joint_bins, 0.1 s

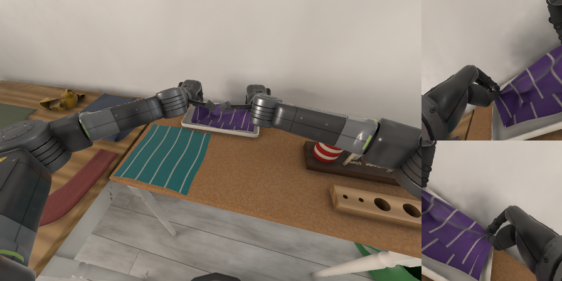R joints 99 17 -95 81 22 -59 83, 724 -6 70, 49 4 -87, 87 7 49, 0, tips 14 35 123, 22 46 124, 6 53 122, -10 43 56, -22 42 51. L joints 93 42 -85 93 -158 55 -110, 718 193 76, 49 4 -87, -87 5 -49, 0, tips 19 -39 124, 28 -50 126, 5 -41 122, -10 -43 56, -22 -42 51. Torso joints 156. Base. Head 12 36. Camera 184 19 452, 66 16 -73, 20 -98 -4

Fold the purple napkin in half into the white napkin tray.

127 128 128 126 127 131 127 0 128 128 128 128 128 128 128 128 128 128 128 128 128 128 128 126 127 128 128 125 128 131 0 128 128 128 128 128 128 128 128 128 128 128 128 128 128 128 128 128 128 128 128 128
